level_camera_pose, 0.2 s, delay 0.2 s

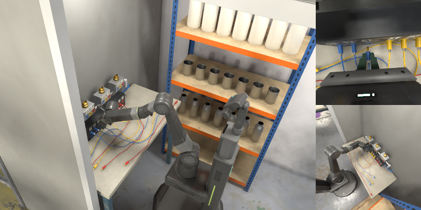R -309 1389 1352, -33 93 18, 48 0 88, 12. Base. Camera 2256, 3 66 75, 100 -4 0
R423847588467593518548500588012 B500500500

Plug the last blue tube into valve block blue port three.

R420847590467593518548500588000
